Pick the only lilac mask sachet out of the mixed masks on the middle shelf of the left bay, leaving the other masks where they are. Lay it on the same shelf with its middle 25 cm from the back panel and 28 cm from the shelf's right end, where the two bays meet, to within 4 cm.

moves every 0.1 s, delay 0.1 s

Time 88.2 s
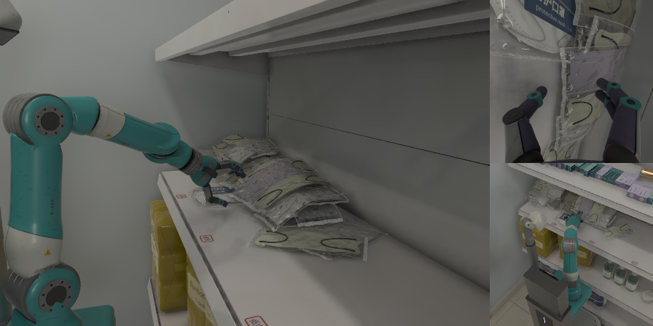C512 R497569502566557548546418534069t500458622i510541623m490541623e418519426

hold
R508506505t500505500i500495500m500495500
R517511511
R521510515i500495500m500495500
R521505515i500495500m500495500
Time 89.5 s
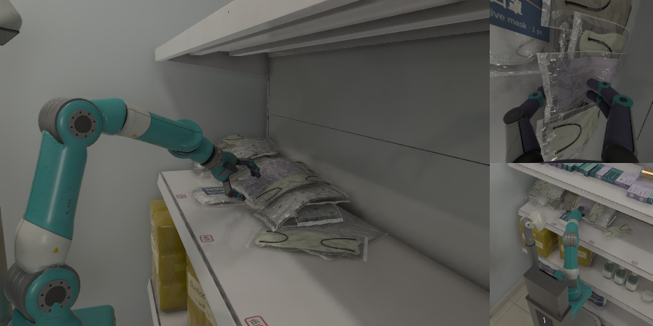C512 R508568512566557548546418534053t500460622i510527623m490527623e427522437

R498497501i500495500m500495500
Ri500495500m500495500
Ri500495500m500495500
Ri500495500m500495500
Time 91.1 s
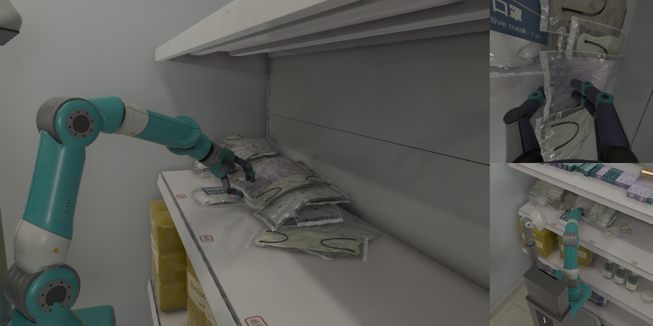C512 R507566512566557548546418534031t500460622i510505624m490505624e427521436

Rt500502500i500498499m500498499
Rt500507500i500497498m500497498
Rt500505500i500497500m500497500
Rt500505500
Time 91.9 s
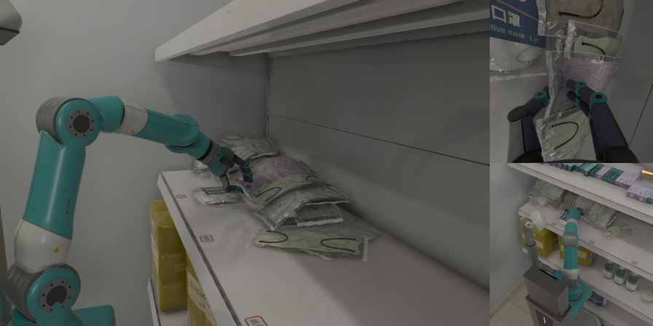C512 R506565513568557547547418532016t500468622i510499624m490499624e427521436

R487466507501507498500t500505500
R484461500501507499500t500505500
R482461494500505500500t500505500
R478464490500504500500t500505500
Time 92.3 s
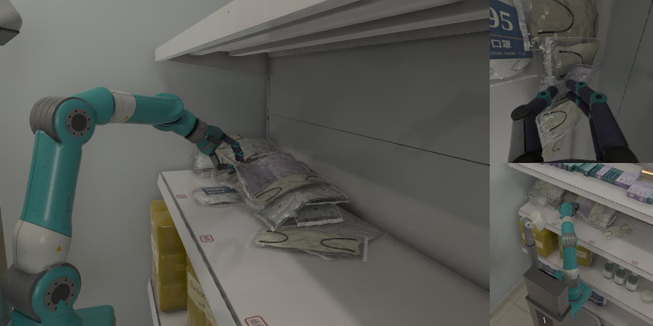C512 R500550515573555540548416526011t500474622i510499623m490499623e424521437

R473467487499503501500t500505500
R471472484499503502500t500505500
R470476481498503503500t500505500
R470478477498502504500t500505500i500502500m500502500
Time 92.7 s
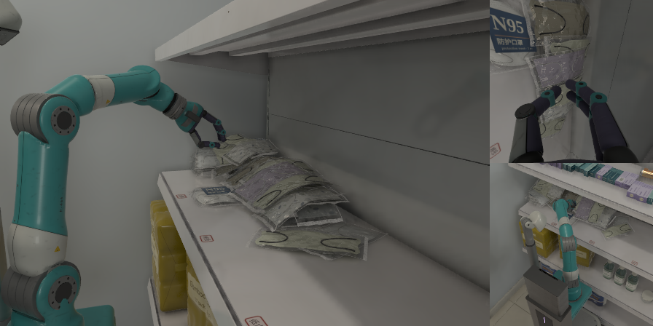C512 R488537509574557536551418524005t500479622i510499623m490499623e419520431

R472481476498502505500t500505500i500504500m500504500
R482489484t500505500
R493496495499501501500t500505500
R500500500t500505500
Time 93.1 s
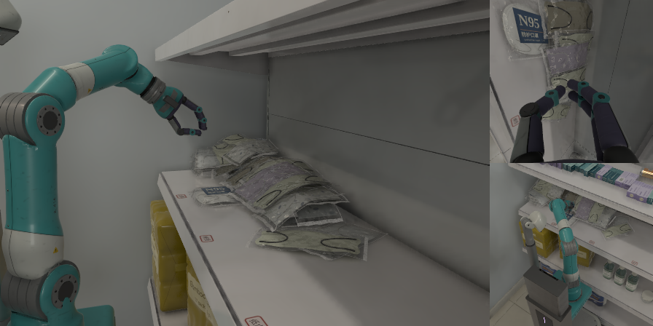C512 R478530501572561533556421525002t500485622i510502623m490502623e416519425

Rt500505500
Rt500505500
Rt500505500
R502500494t500505500
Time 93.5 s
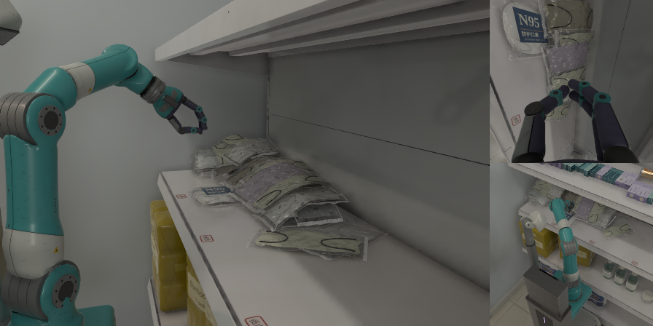C512 R478530501572561533556421525000t500491622i510502623m490502623e416519425

R506499481t500501499i500499499m500499499
R512497464500501501500t500504498i500496498m500496498
R518497449499501502500t500507496i500494497m500494497
R522497440t500509496i500494497m500494497
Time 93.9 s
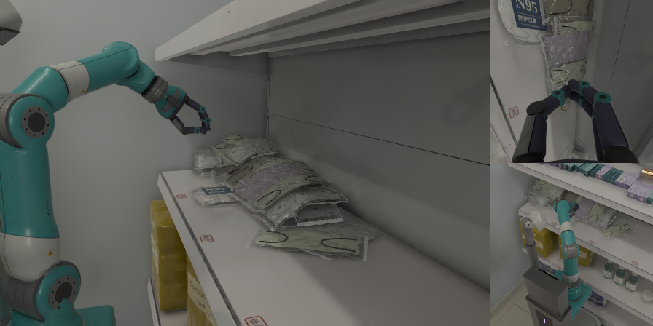C512 R482530490572562532557422525000t500494622i510502623m490502623e413519419

R525498437499501501500t500502499i500499499m500499499
R527500438499502501500i500499500m500499500
R531502440499502501500
R535503442
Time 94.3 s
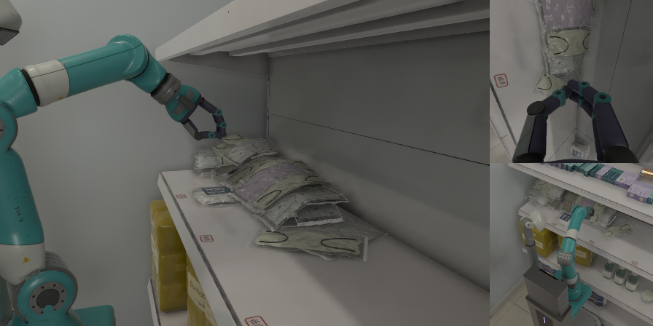C512 R493529463571564531558423525000t500494621i510502623m490502623e403521414

R538505444500501499500
R540508445500502498500
R540510444500502498500
R534512442501502497500
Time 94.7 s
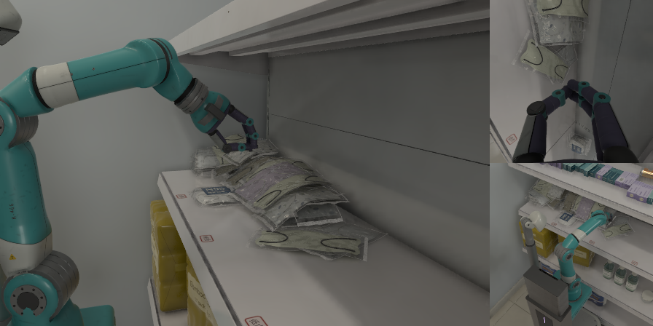C512 R509532439572562530558422524000t500494621i510501623m490501623e405520422

R523515439501502496500
R507517439
R490518441
R480522446499501502500
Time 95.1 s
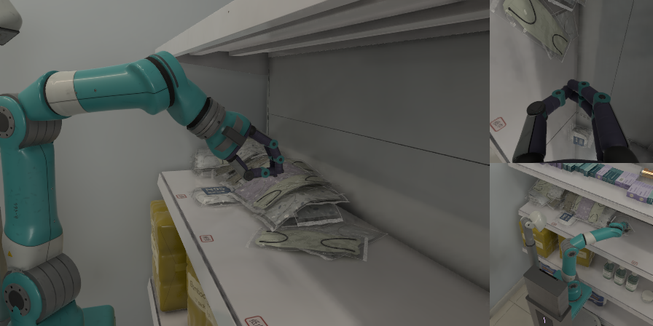C512 R516538413575559530555419522000t500494621i510501623m490501623e415519423

R478528452
R487535460499500503500
R501541470
R513543480499500503500
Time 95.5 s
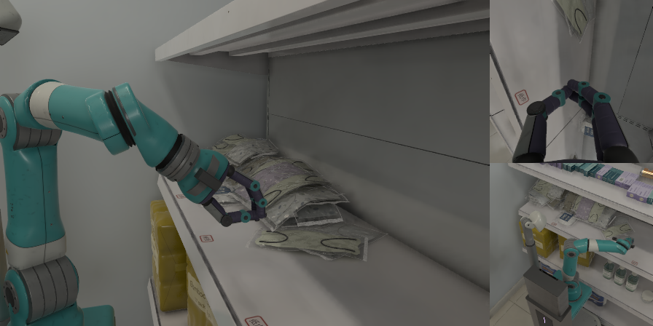C512 R509551393573561529557421522000t500494621i510501623m490501623e417519421

R519540490
R521537498499500502500
R521533502
R518527504
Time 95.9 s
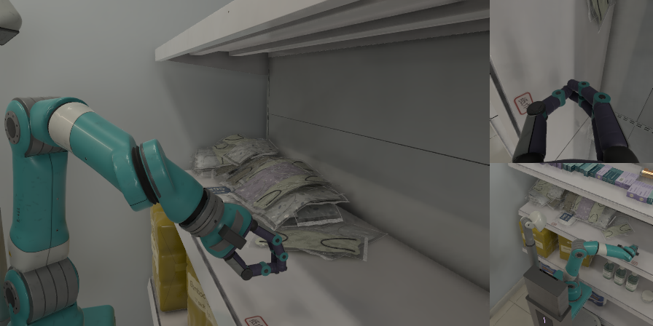C512 R517568389572564529559423523000t500494621i510501623m490501623e425520414

R513520504
R508512503
R504505501
R501501500
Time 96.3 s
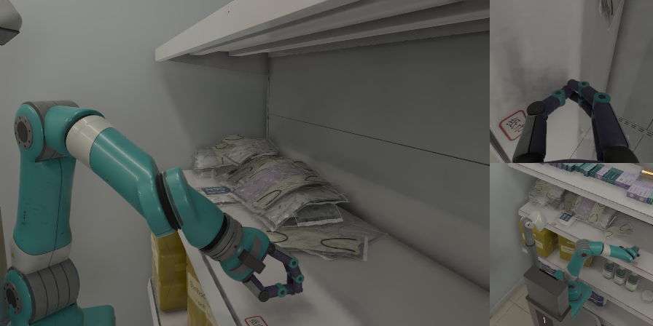C512 R522576391571564529559423523000t500494621i510501623m490501623e430522412

hold
hold
R495493509499500502500t500499500i500501500m500501500
R489485520499499503500t500488502i500514502m500514502
R482479533499497503500t500479502i500525502m500525502
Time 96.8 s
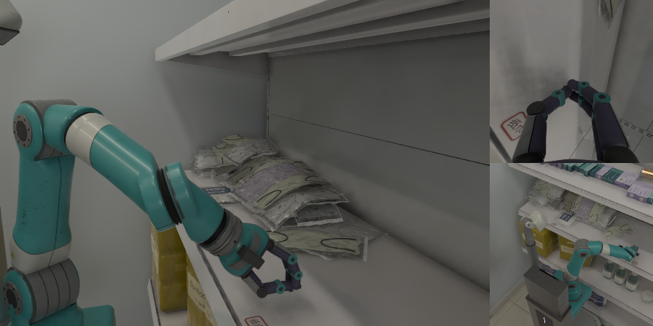C512 R521574393570565528561424524000t500493622i510502623m490502623e429521413

R479477543499496503500t500473501i500528501m500528501
R477480550499496503500t500477499i500522499m500522499
R477483552499497503500i500517498m500517498
R478486553499497503500
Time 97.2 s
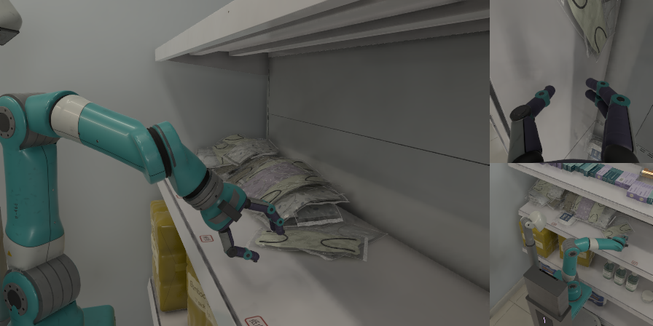C512 R512565413566569530562427528048t500467623i510529624m490529624e417519422

R480489554500497502500
R481492556500496501500
R481493556t500499500
R482495557501497500500
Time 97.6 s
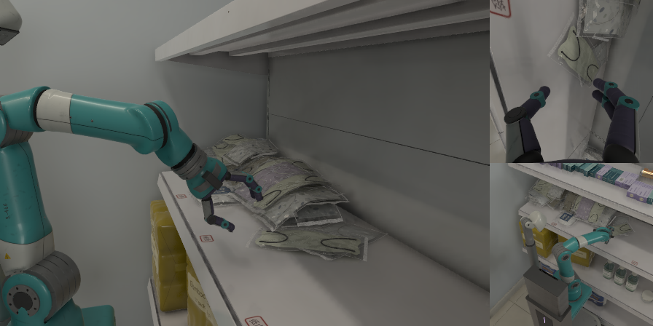C512 R503560436564570532563429532060t500462622i510537623m490537623e403520424

R484497558501496499500
R486500558501496499500
R487502558502497499500
R488504559503496498500
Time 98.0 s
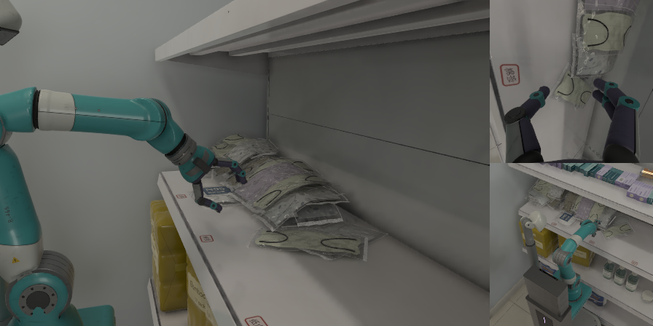C512 R496559461563569535560428534061t500462622i510537623m490537623e399521417

R490506560503496497500
R494509560503496496500
R498512558503496495500
R502515550504496495500
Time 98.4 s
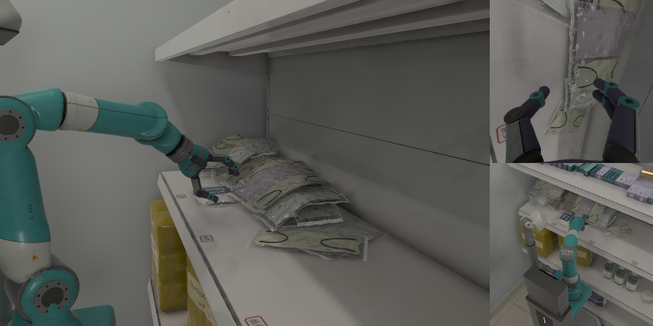C512 R493562486565565540555424534061t500462622i510537623m490537623e408520416

R505515541504496495500
R507513529503497496500
R507511519502498497500
R504507510
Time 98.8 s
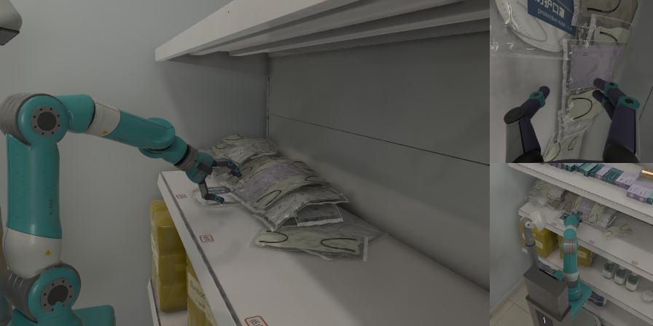C512 R495568502567559545548419533061t500462622i510537623m490537623e417519425

R501502503501499499500
R500500500
hold
hold
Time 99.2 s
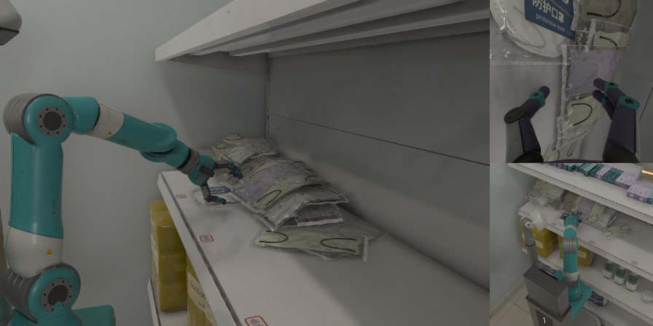C512 R496569503568557547547418532061t500462622i510537623m490537623e418519427

R509508506
R518514511
R524511514
R524503514
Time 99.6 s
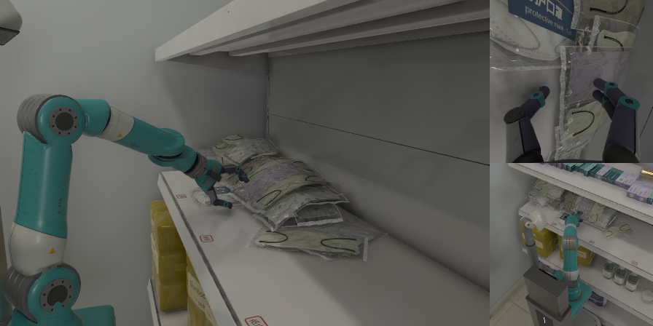C512 R501573507567557547547418533061t500462622i510537623m490537623e421520431

R524498514
R522497513
R514498508
hold
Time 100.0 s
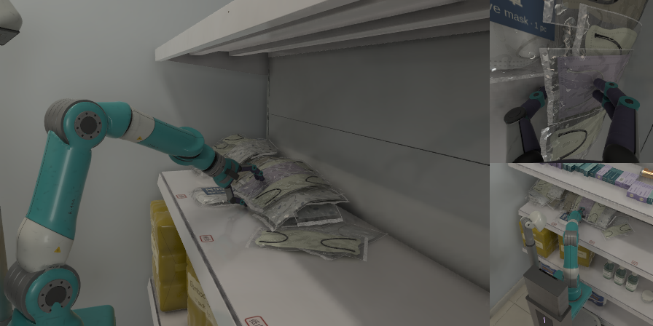C512 R511573512567557546547418533061t500462622i510537623m490537623e429522438

hold
hold
hold
hold
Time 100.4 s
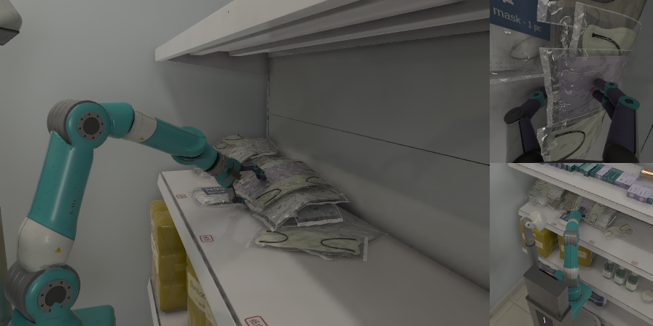C512 R511572513568557547547418533061t500462622i510537623m490537623e430523439

R498496500t500504500i500496500m500496500
R496492500t500505500i500495500m500495500
R494489500t500505500i500495500m500495500
R494489500t500505500i500495500m500495500
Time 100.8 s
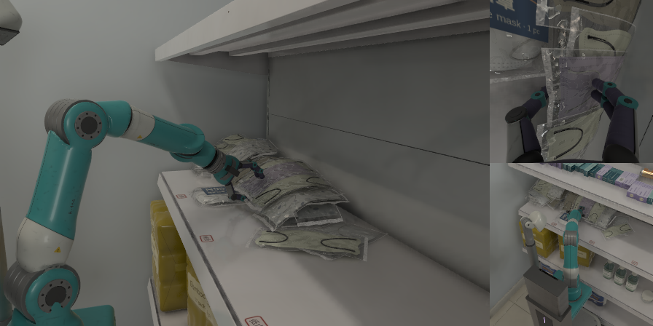C512 R510570513568557547547418533054t500465622i510534623m490534623e429522439

R494493501t500505500i500495500m500495500
R495496501t500505500i500495500m500495500
R497497500t500505500i500495500m500495500
Rt500505500i500495500m500495500
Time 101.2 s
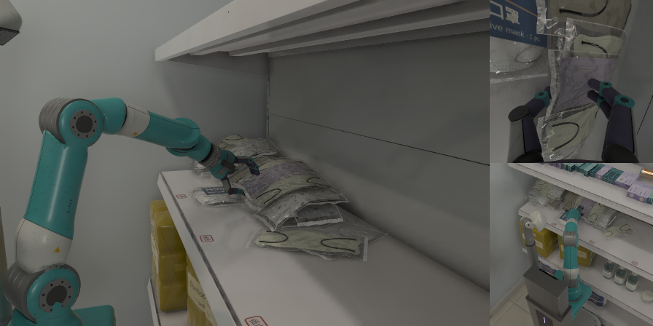C512 R507567513568557547547418533044t500470622i510529623m490529623e427522437

R501499501t500505500i500495500m500495500
Rt500505500i500495500m500495500
R502500501t500505500i500495500m500495500
R502499501t500505500i500495500m500495500
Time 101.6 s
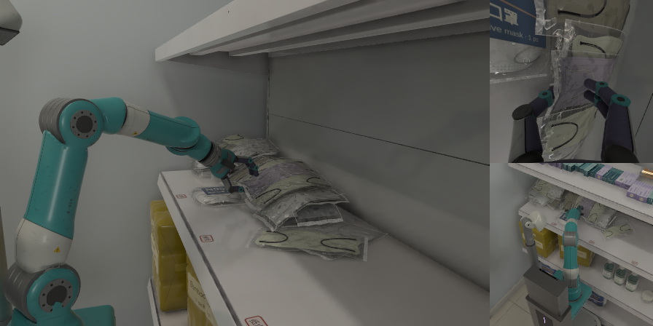C512 R508567513568557547547418533033t500476622i510523623m490523623e427522437

Rt500505500i500495500m500495500
R501500501t500505500i500495500m500495500
R501500501t500505500i500495500m500495500
R501500501t500505500i500495500m500495500
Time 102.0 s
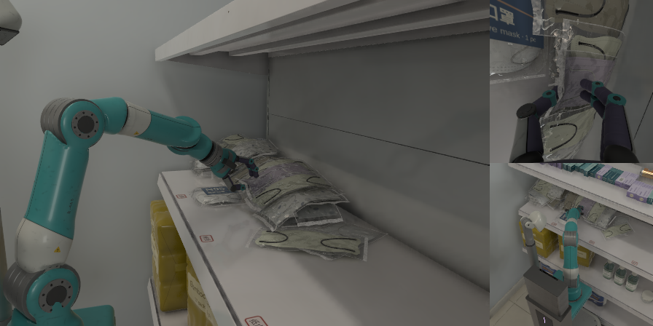C512 R508567514568557547547418533022t500482622i510518623m490518623e428522438

R501500500t500505500i500495500m500495500
Rt500505500i500495500m500495500
Rt500505500i500495500m500495500
Rt500505500i500495500m500495500
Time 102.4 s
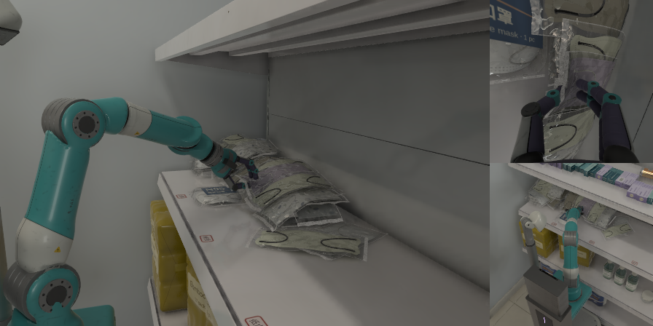C512 R509567514568557547547418533011t500487622i510513623m490513623e428522438

Rt500505500i500495500m500495500
Rt500505500i500495500m500495500
Rt500505500i500495500m500495500
R500499500t500505500i500495500m500495500
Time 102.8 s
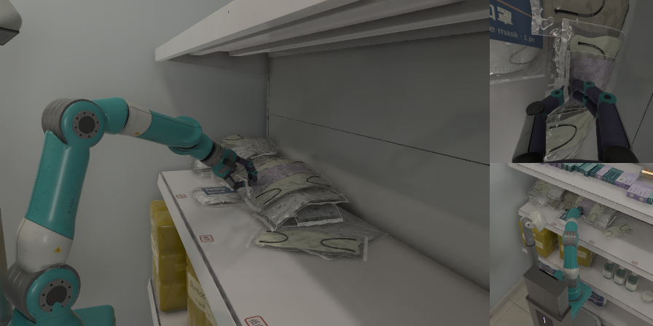C512 R509567514568557547547418533000t500493622i510507623m490507623e428522438

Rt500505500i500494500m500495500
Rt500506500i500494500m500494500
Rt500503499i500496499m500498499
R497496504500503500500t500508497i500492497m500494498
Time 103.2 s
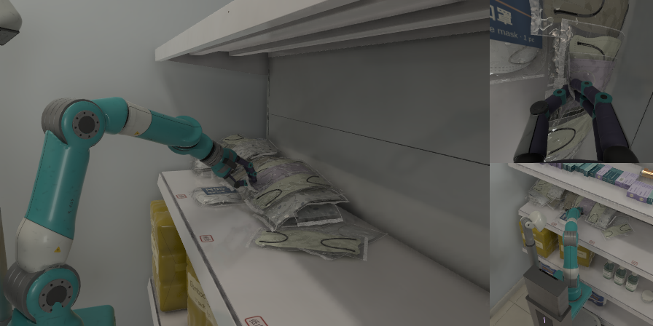C512 R508566514568557547547418533000t500494624i510506625m490504624e428522438

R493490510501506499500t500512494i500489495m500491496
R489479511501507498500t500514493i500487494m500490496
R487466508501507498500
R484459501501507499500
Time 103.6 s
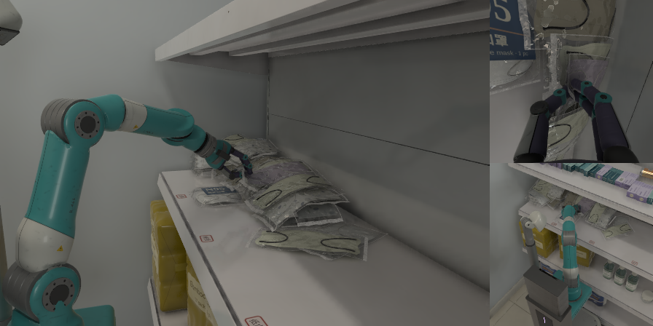C512 R505560517572556541548417528000t500494624i510506625m490503624e427522440

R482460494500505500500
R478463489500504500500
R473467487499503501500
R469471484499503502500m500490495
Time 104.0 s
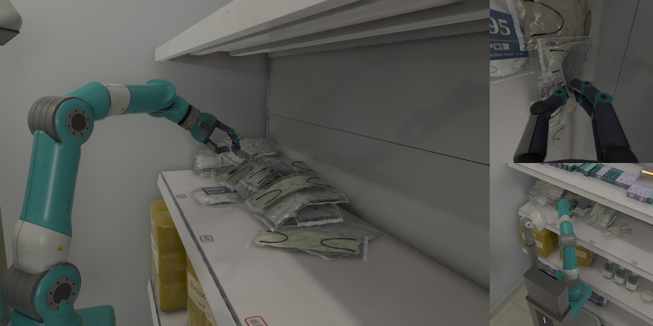C512 R496543514575555536550417524000t500495624i510506625m490504624e423521437

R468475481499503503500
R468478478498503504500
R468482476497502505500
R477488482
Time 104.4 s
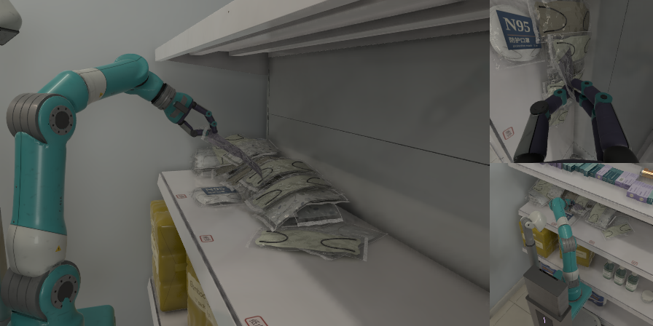C512 R482532505574560532555420523000t500495624i510507625m490503624e418520430

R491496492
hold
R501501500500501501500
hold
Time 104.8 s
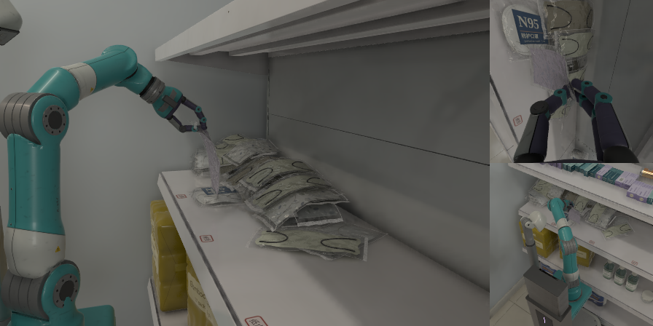C512 R478530502573561531557421524000t500495623i510507625m490503624e416519427

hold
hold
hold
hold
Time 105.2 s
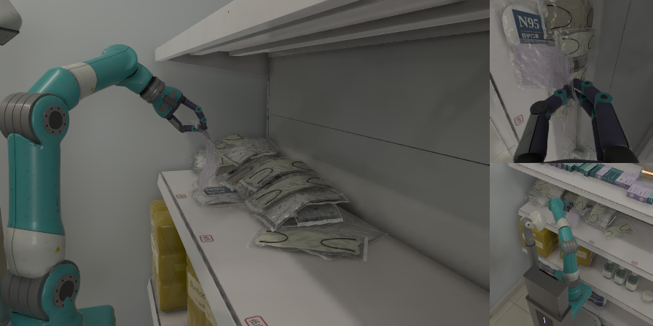C512 R478530502573562530557421523000t500495623i510507625m490504624e416519427

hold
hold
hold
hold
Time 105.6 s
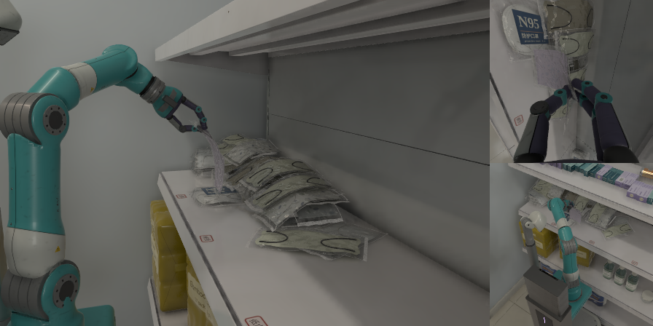C512 R478530502573562530557421523000t500495623i510507625m490504625e416519427

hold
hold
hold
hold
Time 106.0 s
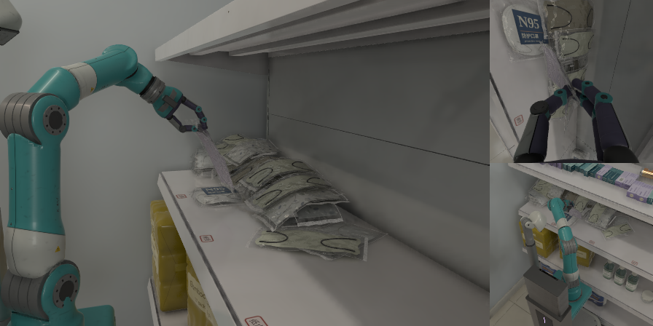C512 R478530502573562530557421523000t500495623i510507625m490505625e416519427

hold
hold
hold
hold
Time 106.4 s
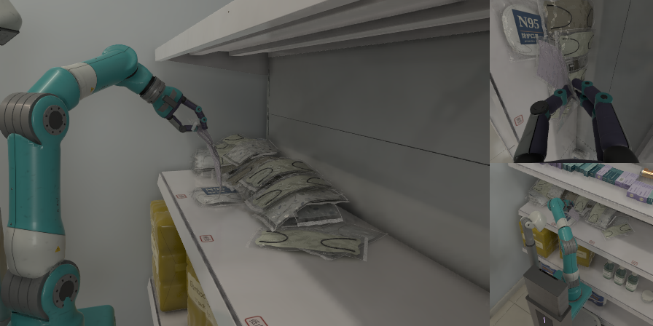C512 R478530502573562530557421523000t500495623i510507625m490505625e416519427

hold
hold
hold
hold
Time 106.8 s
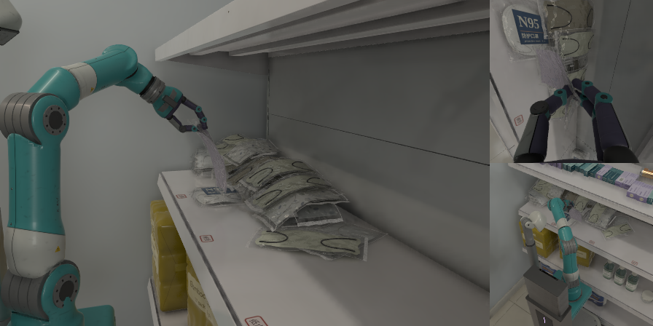C512 R478530502573562530557421523000t500495623i510507625m490505625e416519427

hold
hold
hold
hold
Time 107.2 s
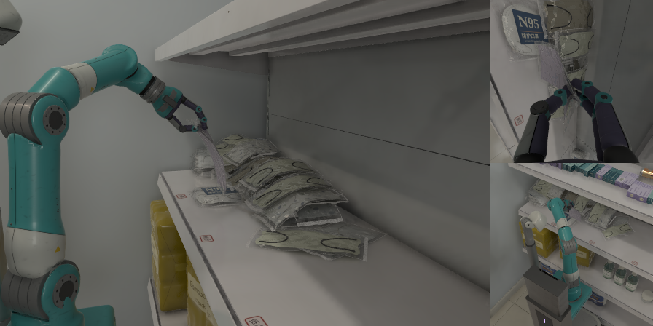C512 R478530502573562530557421523000t500495623i510507625m490505625e416519427

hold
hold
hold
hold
